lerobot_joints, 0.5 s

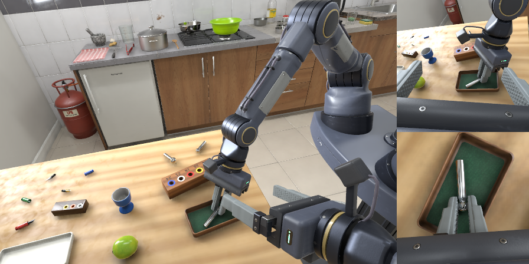R joints -38 66 -16 76 10 26 156, 571 127 21, 29 30 -91, 72 -70 0, 13. L joints 26 24 -4 98 61 66 32, 522 256 221, 48 -80 -36, -86 -35 -36, 110. Torso joints 482. Camera 621 494 542, -3 -81 -58, -99 9 -7
{"right_j1.pos": -38.1, "right_j2.pos": 66.1, "right_j3.pos": -16.2, "right_j4.pos": 75.7, "right_j5.pos": 10.1, "right_j6.pos": 25.5, "right_j7.pos": 155.8, "right_grip.pos": 12, "left_j1.pos": 25.7, "left_j2.pos": 24.1, "left_j3.pos": -4.0, "left_j4.pos": 97.7, "left_j5.pos": 60.9, "left_j6.pos": 66.3, "left_j7.pos": 31.5, "left_grip.pos": 100, "t1.pos": 482.5}

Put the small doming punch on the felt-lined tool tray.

{"right_j1.pos": -38.1, "right_j2.pos": 66.2, "right_j3.pos": -16.3, "right_j4.pos": 75.5, "right_j5.pos": 10.1, "right_j6.pos": 25.7, "right_j7.pos": 155.9, "right_grip.pos": 22, "left_j1.pos": 25.7, "left_j2.pos": 24.1, "left_j3.pos": -4.0, "left_j4.pos": 97.7, "left_j5.pos": 60.9, "left_j6.pos": 66.3, "left_j7.pos": 31.5, "left_grip.pos": 100, "t1.pos": 482.5}
